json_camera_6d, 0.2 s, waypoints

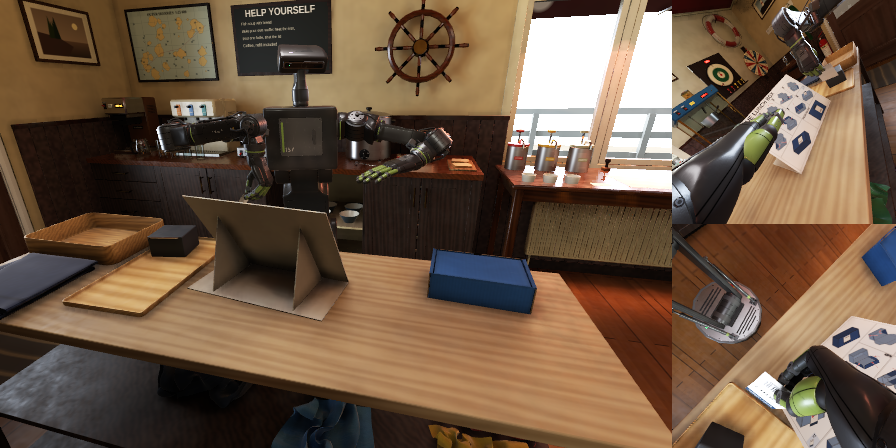R -281 -97 1115, -62 69 38, 78 62 14, 0, tips 16 41 124, 21 53 125, 4 51 125, -13 48 122, -27 49 109. L 149 -90 1039, -31 92 23, 87 18 45, 30, tips 55 -104 74, 27 -144 97, 5 -154 102, -17 -145 97, -40 -123 85. Base. Camera 518, -1 -93 -36
{"right": {"position": [-0.281, -0.097, 1.115], "rotation": [0.138, -0.380, 0.915, 0.776, 0.615, 0.138], "gripper": 0.000, "thumb": [0.016, 0.041, 0.124], "index": [0.021, 0.053, 0.125], "middle": [0.004, 0.051, 0.125], "ring": [-0.013, 0.048, 0.122], "little": [-0.027, 0.049, 0.109]}, "left": {"position": [0.149, -0.090, 1.039], "rotation": [-0.379, -0.337, 0.862, 0.873, 0.180, 0.454], "gripper": 0.030, "thumb": [0.055, -0.104, 0.074], "index": [0.027, -0.144, 0.097], "middle": [0.005, -0.154, 0.102], "ring": [-0.017, -0.145, 0.097], "little": [-0.040, -0.123, 0.085]}, "base": [0.000, 0.000, 0.000]}

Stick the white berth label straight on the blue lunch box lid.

{"right": {"position": [-0.249, -0.095, 1.112], "rotation": [-0.019, -0.380, 0.925, 0.788, 0.564, 0.248], "gripper": 0.000, "thumb": [0.016, 0.049, 0.121], "index": [0.020, 0.047, 0.123], "middle": [0.004, 0.046, 0.123], "ring": [-0.013, 0.047, 0.122], "little": [-0.027, 0.049, 0.109]}, "left": {"position": [0.150, -0.090, 1.039], "rotation": [-0.379, -0.337, 0.862, 0.873, 0.180, 0.454], "gripper": 0.030, "thumb": [0.056, -0.103, 0.074], "index": [0.026, -0.144, 0.097], "middle": [0.004, -0.154, 0.102], "ring": [-0.017, -0.144, 0.097], "little": [-0.040, -0.122, 0.085]}, "base": [0.000, 0.000, 0.000]}
